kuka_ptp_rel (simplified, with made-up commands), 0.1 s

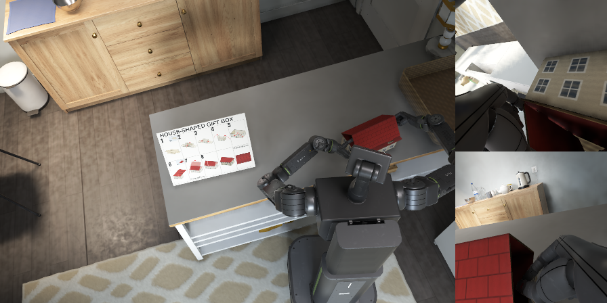R joints 48 61 -63 69 145 -48 -21, 558 -307 836, -12 82 -55, 99 14 0, 0, tips 16 33 104, 15 43 103, 5 37 62, -8 34 54, -18 33 49. L joints 35 20 -54 99 -87 53 6, 433 -125 859, 39 -92 0, 76 33 56, 42, tips 13 -2 105, 11 -77 105, 5 -37 63, -8 -34 56, -18 -33 50. Torso joints 648. Base. Camera -514 307 2518, 50 9 -86, -2 -99 -12

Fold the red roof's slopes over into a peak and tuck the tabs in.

R: PTP_REL {A1 0.02, A2 -0.04, A3 -0.01, A4 -0.07, A5 -0.01, A6 -0.03, A7 0.00}
L: PTP_REL {A1 0.01, A2 -0.06, A3 0.01, A4 -0.16, A5 0.12, A6 0.06, A7 -0.08}
L: GRIP(42.4)
